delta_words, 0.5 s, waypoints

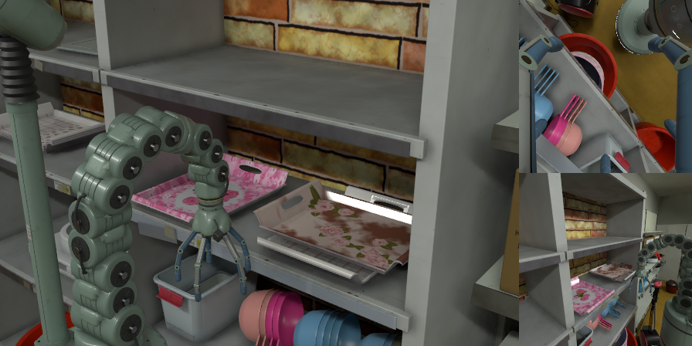R -119 857 1448, 2 100 0, -76 1 65, 174, tips 0 -93 192, 88 -29 192, 55 75 192, -55 75 192, -88 -29 192. Camera 2009, 0 37 93, 100 1 0

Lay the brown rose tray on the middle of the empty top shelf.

R right 7 up 52 away 63 tipaway 1 cw 10 tipright 13 close 36t500514500i480506500m488482500r512482500l520506500
